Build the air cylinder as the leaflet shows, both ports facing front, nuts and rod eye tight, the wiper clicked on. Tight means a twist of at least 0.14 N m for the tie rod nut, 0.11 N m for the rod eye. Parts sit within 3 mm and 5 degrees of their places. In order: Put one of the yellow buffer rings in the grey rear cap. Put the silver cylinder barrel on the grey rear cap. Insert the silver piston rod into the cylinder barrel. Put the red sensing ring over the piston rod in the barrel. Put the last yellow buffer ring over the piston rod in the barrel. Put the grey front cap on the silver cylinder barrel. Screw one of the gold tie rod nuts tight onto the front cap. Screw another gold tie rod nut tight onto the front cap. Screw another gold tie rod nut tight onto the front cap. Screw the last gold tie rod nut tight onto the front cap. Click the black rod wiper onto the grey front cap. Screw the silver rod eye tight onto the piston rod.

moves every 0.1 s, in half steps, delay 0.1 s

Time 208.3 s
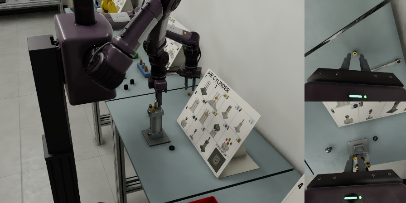C531 R508699575500600500512500401012e509569526 L552731664500600499596500471027e485628650

R495498497500614500500
R496498499499614498500
R498498499500614500500
R498498499500614500500
R498498499500614500500
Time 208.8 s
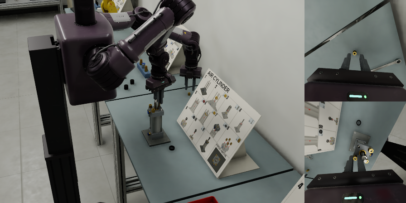C531 R508699575500600500418499443012e519577521 L552731664500600499596500471027e485627650

R498498499501614498500
R498498499502614499500e523530487
R498498499502612499500
R498498499500614500500
R498498499500614500500e519530488
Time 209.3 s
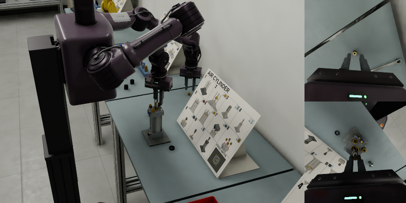C531 R508699575500600500412500547012e526585517 L552731663500600499596500471027e485627650

R498498499500614500500
R498498499500614500500
R498498499500612500500e514528492
R499498498500612500500e508518493
R498498499500614500500e507516496
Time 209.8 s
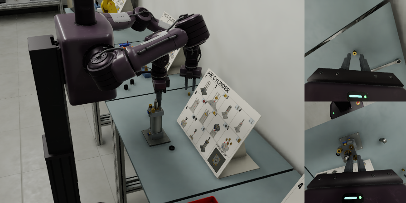C531 R508699575499600500500500600012e531593514 L552731663500600499596500471027e485628650

R498498499501616496500 L495496497
R498498499499614498500
R498498499500612500500e510526493
R498498499501612502500
R498498499500614500500e505514496
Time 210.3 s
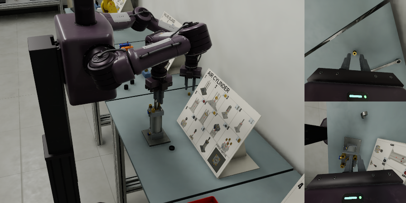C531 R508699575500600499589501546012e534600513 L552731664500600499596500471027e485627650

R498498499502606499500
R498498499502566499500
R498498499500522500500
hold
hold
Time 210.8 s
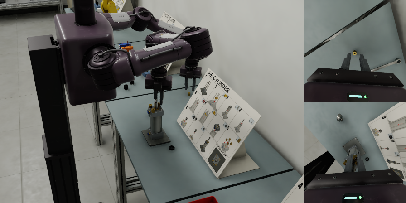C531 R508699575500600500599500485012e535603512 L552731663500600499596500471027e485627650

R498498499500500500515 L495514497502500499500
R498498499500500500506e498492501 L493530498
R498490499e496482499 L494532500
R500482500500496500500e494478500 L496524499500500500473
R501486504500478500500e495482504 L497512497
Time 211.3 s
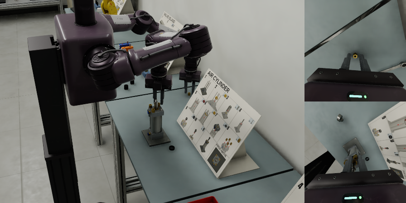C531 R508698575500600500599500485018e534601512 L552736664500600500596500471027e486631649

R502496506500456500500e496488507
R502498501500430500500
R499498498500408500500
R498500499502400499500e489474505
R499500498502398499500
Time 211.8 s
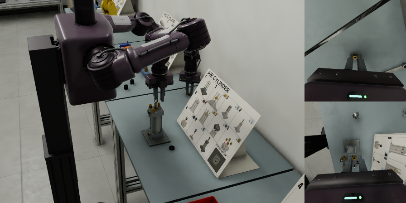C531 R509697576500600500593500537018e532596514 L552738663500600500596500471013e486632648

R499498496500400500500
R497498497500400500500e488474508
R499498496500398500500
R499498496500398500500
R497500497500398500500e484476509
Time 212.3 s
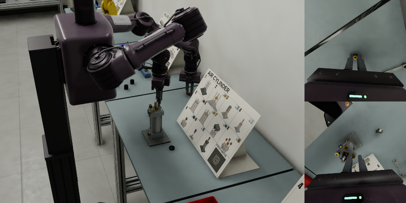C531 R509697576500600500512500599018e529589515 L552738664500600500596500471012e486632647

R497500497502400499500 L495496497
R499498498502400499500
R499498498500398500500e481474512
R499498496500398500500
R497498497500402500500 L497498497
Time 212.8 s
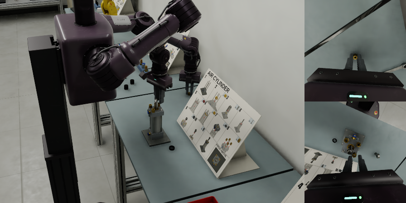C531 R509697576500600500424500565018e524582518 L552738664500600500596500471012e486632648

R496500495500420500500e484480511
R495502491500440500500
R494512493500468500500
R497520497502490499500
R499518498
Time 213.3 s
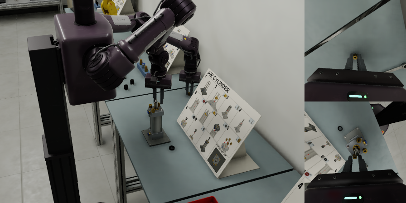C531 R508699575500600499401500514018e520577521 L552738664500600500596500471012e486632648

R499510496501500502482
R499504496
hold
hold
R498498499
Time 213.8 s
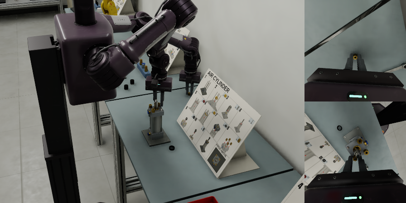C531 R508701575499600500401499514013e521579521 L552738664500600500596500471012e486632648

hold
R498498499500504500500
R498498499500514500500
R498498499500530500500
R499498498500556500500
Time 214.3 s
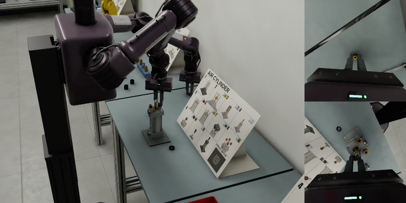C531 R508701575500600500402500522012e521580521 L552738664500600500596500471012e486632648

R499498498500576500500e514518492
R499498498500568500500
R499498498500550500500
R499498498500536500500
R498498499500528500500
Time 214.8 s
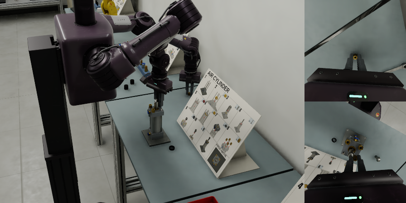C531 R508701575500600500428500570012e525583519 L552738664500600500596500471012e486632648

R498498499500524500500
R498498499500522500500
R498498499500518500500
R498498499500518500500
R498498499500518500500
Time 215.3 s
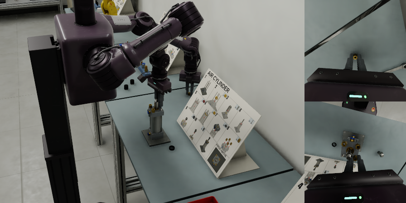C531 R508701575500600500443500582012e526585518 L552738664500600500596500471012e486632648

R498498499500516500500
R498498499502514499500
R498498499502514499500
R498498499500516500500
R498498499500516500500
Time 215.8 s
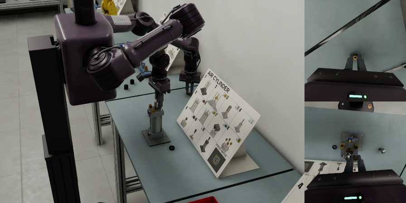C531 R508701575500600500455500589012e527586518 L552738664500600500596500471012e486632648

R498498499500514500500
R498498499500512500500
hold
hold
hold
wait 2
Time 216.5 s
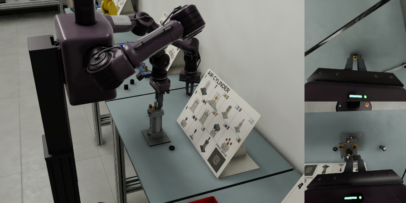C531 R509701575500600500462500593012e527587518 L552738664500600500596500471012e486632648

L494498500
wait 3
R498498499500502500515 L497496497
R498498499500502500507
hold
hold
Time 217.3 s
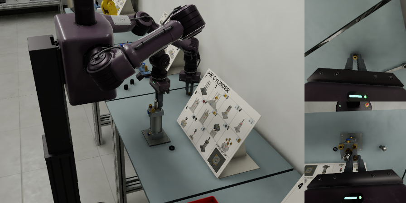C531 R508701575500600500463500593015e527587518 L552738664500600500596500471012e486632648

R499488498 L494486495
R502468499e493480490 L494462493500502500500
R507452490500520500500e494474473 L486446475500504500500
R516446470500552500500e503480447 L473442441500504500500
R527464444500572500500e512494428 L463444415501504502500
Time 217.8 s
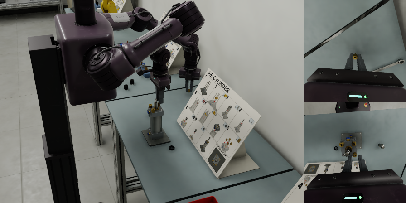C531 R509696575500600500465500594019e526584514 L551733663500600500596500470012e483627652

R539494418500578500500e517510414 L459448403501506502500
R545512404500578500500e516520406 L461454401500506500500
R544518400500576500500e511524401 L461456401500506500500
R540518403500576500500e503526401 L459454403499506502500
R538518401500576500500e490524403 L457454404499504502500
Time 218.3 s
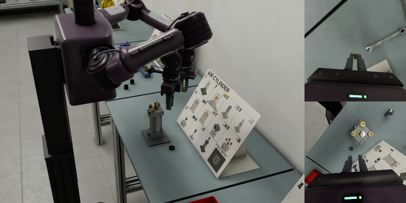C531 R520693554500600500540500592019e530586489 L541718637501600500594499465012e476617659

R535516400498576499500e484528403 L457454404500504500500
R536516402498576499500e481550397 L457456404500506500500e520466482
R534516409500570500500e476554403 L460454405498506501500e523458470
R530514418500562500500 L459454403499506502500e527456463
R523510437498548501500 L457456404e528456459
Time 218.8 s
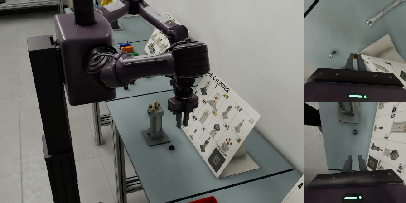C531 R531698527500600501591500542019e525597460 L530705610501600500592499460012e479609656

R515504458498532499500 L458456406500504500500e526452453
R508502479499518498500 L459456408500506500500e525458451
L457456408498506501500e527472448
L459456408498506501500e524466445
R497498503498500501500 L459458410498506501500e521458436
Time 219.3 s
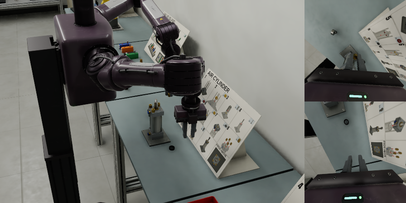C531 R536700516500600501599500515019e520601450 L519693583500600500590500456012e486597644

L465480423500506500500e521476442
L474516445500506500500e525506455
L484536467
R499498502 L493536490498502501500
L496526501
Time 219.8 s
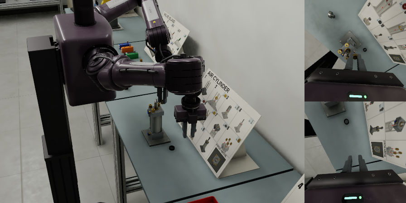C531 R535700516499600500599501515019e520600451 L512692565500600500588500452012e492594630

hold
hold
hold
hold
hold
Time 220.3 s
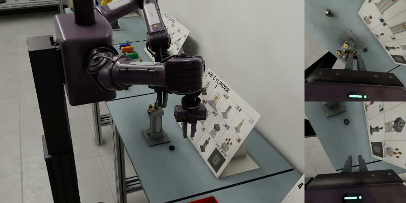C531 R535700517499600500599501515019e520600451 L511695565500600500587500451012e493596630

L499500502
R497498505 L500500506
R495498506
L497500503
hold
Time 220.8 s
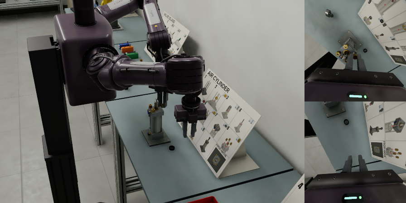C531 R535699517499600500599501515019e520600452 L512696565500600500587500451012e493596630

R498498501
hold
L497500503
L493502506
L491506505
L494506502
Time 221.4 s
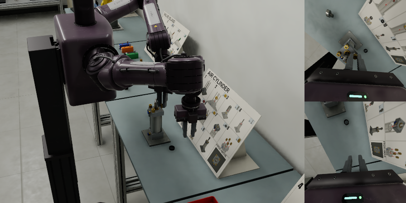C531 R536699517499600500599501515019e520600452 L511696566500600500587500451012e493596631

L496506501
L498508501
L498510501
L497510503
L497508503
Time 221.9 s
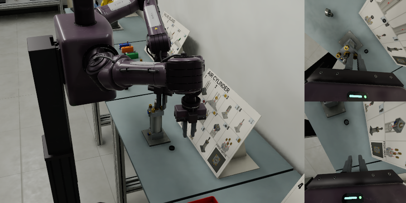C531 R535699517499600500599501515019e520600452 L511699566499600500587501451012e493598630

hold
hold
L498502501500508500500
L498502501500548500500
L498500501499592498500e495474489
